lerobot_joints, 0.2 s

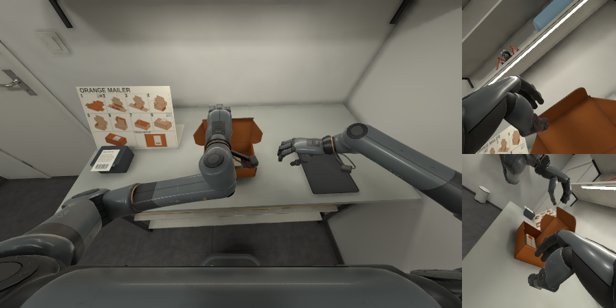R joints 9 77 -19 115 122 -49 -62, 481 -225 947, 10 33 -94, 28 90 34, 38, tips 17 20 124, 26 74 124, 6 74 125, -15 75 121. L joints 35 36 -65 127 -37 -89 79, 525 22 1101, 74 4 -67, -67 -3 -74, 30, tips 17 -24 123, 26 -70 125, 6 -70 124, -15 -70 121. Torso joints 696. Base. Head 0 52. Camera 125 0 1444, 62 0 -79, 0 -100 0
{"right_j1.pos": 8.6, "right_j2.pos": 76.5, "right_j3.pos": -18.6, "right_j4.pos": 114.9, "right_j5.pos": 121.6, "right_j6.pos": -49.1, "right_j7.pos": -62.0, "right_grip.pos": 39, "right_thumb_x.pos": 16.8, "right_thumb_y.pos": 19.7, "right_thumb_z.pos": 123.6, "right_index_x.pos": 26.0, "right_index_y.pos": 74.1, "right_index_z.pos": 124.2, "right_middle_x.pos": 5.6, "right_middle_y.pos": 73.8, "right_middle_z.pos": 124.6, "right_ring_x.pos": -15.1, "right_ring_y.pos": 74.5, "right_ring_z.pos": 120.9, "left_j1.pos": 35.2, "left_j2.pos": 35.8, "left_j3.pos": -64.9, "left_j4.pos": 126.8, "left_j5.pos": -37.4, "left_j6.pos": -88.8, "left_j7.pos": 78.8, "left_grip.pos": 31, "left_thumb_x.pos": 16.7, "left_thumb_y.pos": -23.8, "left_thumb_z.pos": 123.4, "left_index_x.pos": 25.6, "left_index_y.pos": -70.1, "left_index_z.pos": 124.6, "left_middle_x.pos": 5.6, "left_middle_y.pos": -70.1, "left_middle_z.pos": 124.4, "left_ring_x.pos": -14.7, "left_ring_y.pos": -70.3, "left_ring_z.pos": 121.1, "t1.pos": 696.0, "forward.pos": 0.0, "left.pos": 0.0, "turn_left.pos": 0.0, "pan.pos": -0.1, "tilt.pos": 52.0}

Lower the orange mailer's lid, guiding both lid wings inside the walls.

{"right_j1.pos": 8.5, "right_j2.pos": 76.5, "right_j3.pos": -18.6, "right_j4.pos": 114.9, "right_j5.pos": 121.6, "right_j6.pos": -49.0, "right_j7.pos": -62.0, "right_grip.pos": 39, "right_thumb_x.pos": 16.9, "right_thumb_y.pos": 19.9, "right_thumb_z.pos": 123.6, "right_index_x.pos": 26.0, "right_index_y.pos": 74.4, "right_index_z.pos": 124.5, "right_middle_x.pos": 5.6, "right_middle_y.pos": 73.7, "right_middle_z.pos": 124.9, "right_ring_x.pos": -15.3, "right_ring_y.pos": 74.7, "right_ring_z.pos": 120.9, "left_j1.pos": 35.1, "left_j2.pos": 36.0, "left_j3.pos": -64.8, "left_j4.pos": 126.9, "left_j5.pos": -37.4, "left_j6.pos": -88.7, "left_j7.pos": 78.8, "left_grip.pos": 31, "left_thumb_x.pos": 16.8, "left_thumb_y.pos": -24.0, "left_thumb_z.pos": 123.7, "left_index_x.pos": 26.1, "left_index_y.pos": -70.3, "left_index_z.pos": 124.7, "left_middle_x.pos": 5.6, "left_middle_y.pos": -70.2, "left_middle_z.pos": 124.3, "left_ring_x.pos": -14.3, "left_ring_y.pos": -70.7, "left_ring_z.pos": 121.3, "t1.pos": 696.0, "forward.pos": 0.0, "left.pos": 0.0, "turn_left.pos": 0.0, "pan.pos": -0.1, "tilt.pos": 52.0}
